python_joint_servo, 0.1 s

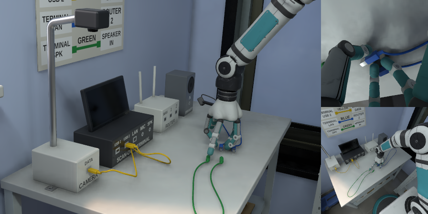R joints 6 30 113 0 37 152, 543 -49 868, 0 0 -100, -93 -37 0, 24, tips 0 -20 147, 113 -36 129, 11 16 147, -12 16 146, -113 -37 129. Torso joints 669. Camera 127 1145 1376, 45 -84 -30, -87 -49 5
arm.servo_j([0.104, 0.527, 1.975, 0.003, 0.638, 2.654])
arm.gripper.move(0.024)
arm.move_thumb(0.000, -0.020, 0.147)
arm.move_index(0.113, -0.036, 0.129)
arm.move_middle(0.011, 0.016, 0.147)
arm.move_ring(-0.012, 0.016, 0.146)
arm.move_little(-0.113, -0.037, 0.129)
torso.move(0.669)

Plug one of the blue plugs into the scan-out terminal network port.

arm.servo_j([0.103, 0.537, 1.974, 0.002, 0.629, 2.656])
arm.move_index(0.113, -0.036, 0.130)
arm.move_middle(0.011, 0.016, 0.146)
arm.move_ring(-0.012, 0.017, 0.146)
